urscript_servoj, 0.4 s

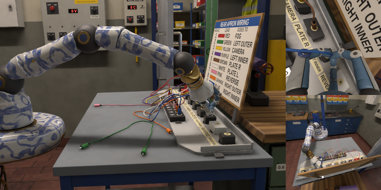R joints 8 60 -5 52 50 48 13, 806 0 921, 53 43 -73, 63 -77 1, 1, tips 0 -14 133, 3 1 131, -8 5 130. Torso joints 493. Base. Camera 512 -970 1203, 3 97 -22, 100 -4 -3
servoj([0.1375, 1.0406, -0.0837, 0.9151, 0.8728, 0.8344, 0.2282])
rq_move(252)
set_thumb([0.000, -0.014, 0.133])
set_index([0.003, 0.001, 0.131])
set_middle([-0.008, 0.005, 0.130])
set_torso([0.493])
set_base([0.000, 0.000, 0.0000])

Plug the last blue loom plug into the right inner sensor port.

servoj([0.1390, 1.0402, -0.0830, 0.9123, 0.8722, 0.8361, 0.2285])
rq_move(230)
set_thumb([0.000, -0.018, 0.132])
set_index([0.013, 0.007, 0.132])
set_middle([-0.015, 0.009, 0.132])
set_base([0.000, 0.000, 0.0003])
